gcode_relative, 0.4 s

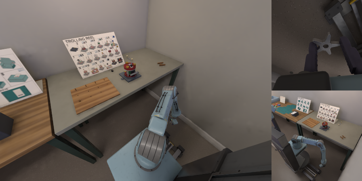R 159 -496 283, 0 0 -100, -90 43 0, 39. Base. Camera 5 135 1263, 57 -44 -70, -61 -79 0

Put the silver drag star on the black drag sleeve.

G91 G1 X-0.3 Y0.2 Z36.8 A0.0 B0.0 C0.0 S29.9
